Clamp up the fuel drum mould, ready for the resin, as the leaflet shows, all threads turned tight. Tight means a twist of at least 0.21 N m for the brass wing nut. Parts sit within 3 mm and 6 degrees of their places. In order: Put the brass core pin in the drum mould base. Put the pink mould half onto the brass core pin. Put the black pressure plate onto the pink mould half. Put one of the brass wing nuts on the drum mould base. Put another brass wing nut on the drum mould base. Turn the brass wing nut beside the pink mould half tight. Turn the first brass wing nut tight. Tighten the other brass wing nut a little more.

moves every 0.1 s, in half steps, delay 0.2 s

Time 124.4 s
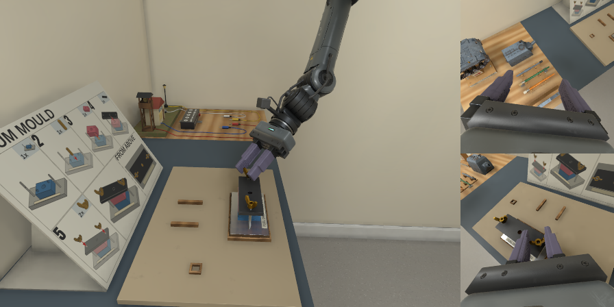C527 R511583390439560448435500576030e575481466 L509547231443574537566514574094e621506202

hold
hold
R500504500
hold
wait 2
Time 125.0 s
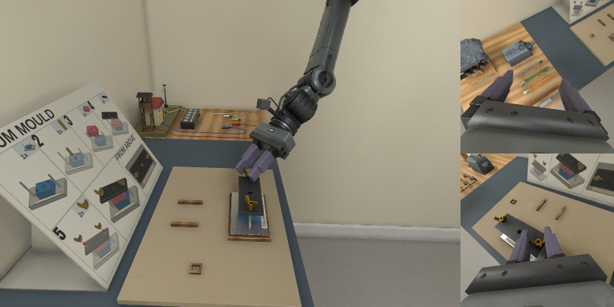C527 R511583390439559448435500576030e575481466 L509547231443574537566514574094e621506202

R500500500500500500500
hold
hold
hold
R500500500500500500512
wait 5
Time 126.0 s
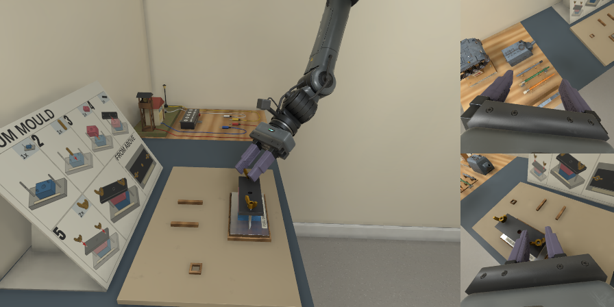C527 R511583390439559448435500576042e575481466 L509547231443574536566514574094e621506202

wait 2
R500492500
R500482500501500499491
R501474501504500496500
R504472502509498492479
